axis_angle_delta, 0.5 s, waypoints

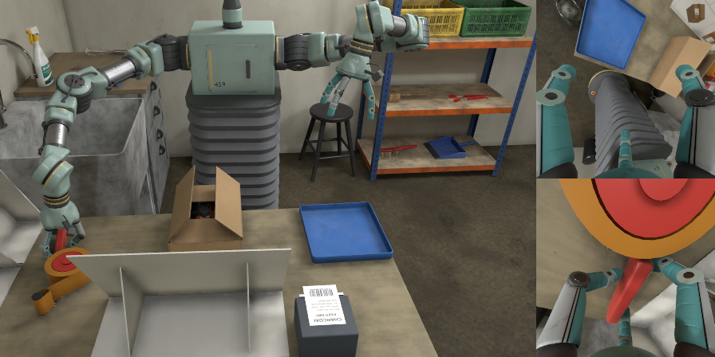R 598 -444 874, -1 -12 -99, 13 -98 12, 73, tips 0 -14 143, 36 21 147, -68 38 146. L 414 309 1193, 17 -24 -96, 83 -49 27, 142, tips 0 82 146, 71 -41 146, -71 -41 146. Base. Camera 1577 85 1695, -85 2 -53, 2 100 0

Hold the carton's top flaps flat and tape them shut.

right position: 0.0 0.0 0.0; gripper: 7.4; thumb: 0.0 3.4 -2.7; index: -0.2 -0.9 -0.1; middle: 0.0 -0.2 0.2
left position: 0.0 0.0 0.0; rotation: 0.24 -0.97 -0.07 0.1; thumb: 0.0 -0.1 0.0; index: 0.0 0.0 0.0; middle: 0.0 0.0 0.0
base: 0.0 0.0 0.0
